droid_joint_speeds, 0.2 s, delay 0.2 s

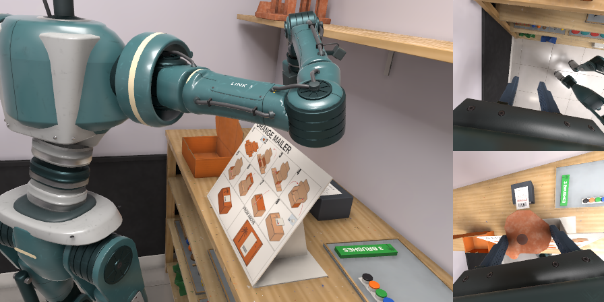R joints 90 105 -65 127 92 -93 66, 326 -450 1176, 36 -9 -93, -65 -73 -18, 85. L joints 86 67 -82 118 84 -86 -3, 433 275 1068, 19 -5 -98, -80 -59 -13, 40. Torso joints 478. Base. Camera -571 -624 1408, 86 35 -37, 41 -91 8

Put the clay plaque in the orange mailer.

[-0.11, -0.96, 0.04, 0.01, -0.21, -0.16, 0.64, 0.25, 0.00, 0.00, 0.00, 0.00, 0.00, 0.00, 0.00, 0.64, 0.000, 0.000, 0.000, 0.00]
